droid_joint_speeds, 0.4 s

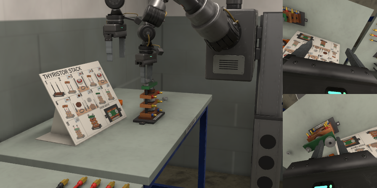R joints 126 -12 -122 106 -43 24 -137, 415 46 193, 0 0 -100, 26 97 0, 41. L joints 143 39 -130 118 -70 34 161, 449 311 328, 0 0 -100, 0 100 0, 110. Torso joints 749. Base. Camera -77 1575 487, 31 -92 -22, -95 -32 0

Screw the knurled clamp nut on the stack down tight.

[0.09, -0.04, -0.12, 0.02, 0.19, 0.02, -1.24, 0.63, 0.00, -0.01, 0.00, -0.01, 0.00, 0.00, 0.00, 0.00, 0.000, 0.000, 0.000, 0.000]
